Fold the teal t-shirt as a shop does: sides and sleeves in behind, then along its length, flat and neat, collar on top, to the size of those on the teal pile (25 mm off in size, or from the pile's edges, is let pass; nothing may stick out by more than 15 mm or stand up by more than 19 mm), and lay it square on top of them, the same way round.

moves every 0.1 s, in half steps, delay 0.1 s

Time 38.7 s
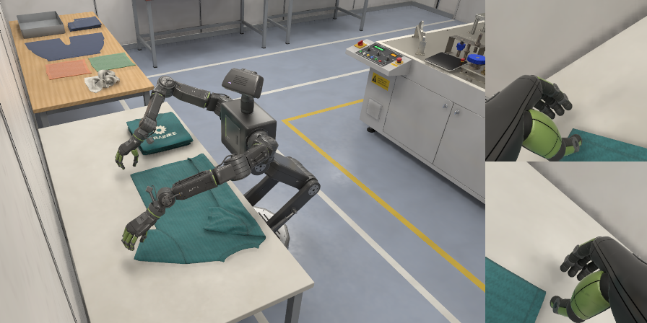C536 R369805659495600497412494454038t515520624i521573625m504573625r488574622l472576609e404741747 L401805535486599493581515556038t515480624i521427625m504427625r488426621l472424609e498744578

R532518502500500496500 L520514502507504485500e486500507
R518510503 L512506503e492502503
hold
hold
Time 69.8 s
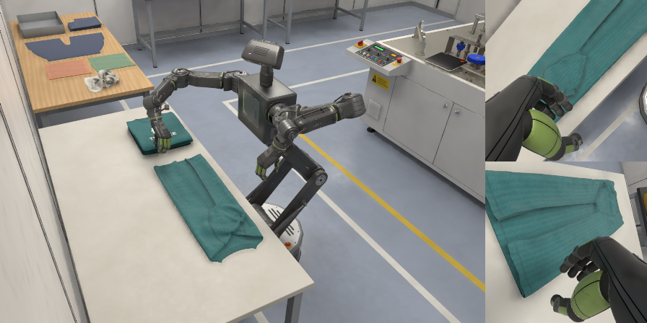C536 R405788672472595486579514440034t515522624i521571626m504572625r488572621l472574609e421735761 L531763595522597512594475522034t515478624i521429625m504429625r487428622l472427609e611698622

R494512504506540473500
R494510502504534478500e500520498
R496508502502528480500e500518500
R498506502503522484500e500512500
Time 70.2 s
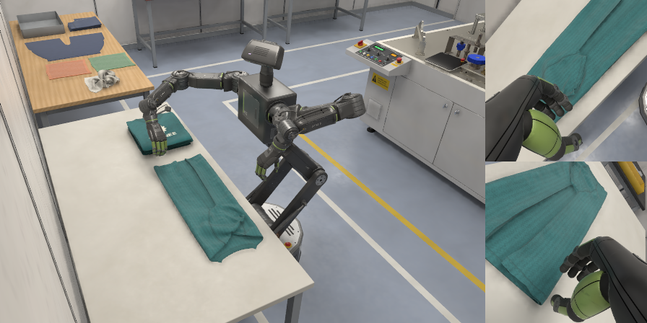C536 R404791673490599497558503419034t515522624i521571626m504572625r488572621l472574609e421738761 L531763595522597512594475522034t515478624i521429625m504429625r487428622l472427609e611698622

R496504502503518490500
R498504502502510494500
R500498502500504496500
R500498502
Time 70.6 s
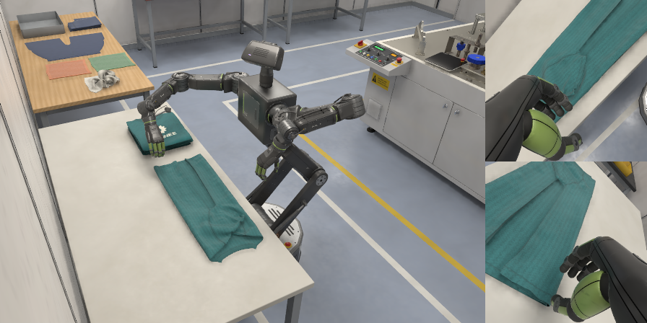C536 R403793673499600500547500412034t515522624i521571626m504572625r488572621l472574609e421740761 L531763595522597512594476522034t515478624i521429625m504429625r487428622l472427609e611699622

hold
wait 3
R502498502
hold
hold
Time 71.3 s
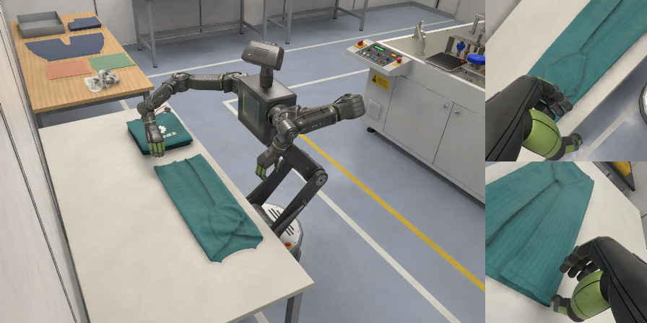C536 R403793673500600500547500411034t515522624i521571626m504572625r488572621l472574609e421740761 L531763595522597512594475522034t515478624i521429625m504429625r487428622l472427609e611699622

R502500502t500495500i500505500m500505500r500505500l500505500 L486508503502504504500t500505500i500495500m500495500r500495500l500495500
R502502502 L470520502507510508500
R502506500 L450532502511516509500
R502506498 L436540505513518511500
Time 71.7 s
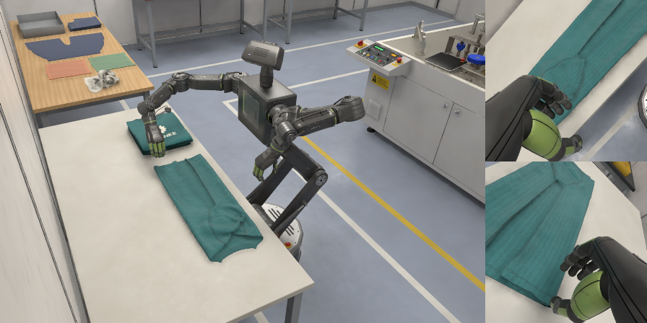C536 R404793673500600500546500411041t515519624i521575626m504575625r488576621l472578609e421740761 L527765595520597514596478518041t515481624i521425625m504425625r487424622l472423609e610701618

R502506496 L429542511513520511500
R502506498 L429542515511520511500
R502506500 L429538521509520511500
R502506502 L430534527509520509500
